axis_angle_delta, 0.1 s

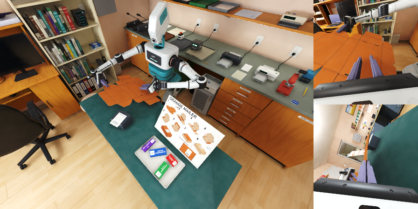R 642 -118 96, 4 100 -7, 26 -8 -96, 2. L 401 94 65, 25 -86 -44, -96 -28 0, 30. Base. Camera 952 869 920, -44 -46 -77, -71 71 -2

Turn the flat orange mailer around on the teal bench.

right position: 0.0 0.0 0.1; rotation: 0.67 0.73 -0.11 0.1; gripper: 0.0
left position: 0.1 0.0 -0.3; rotation: 0.79 0.58 0.20 0.1
base: 0.0 0.0 0.0
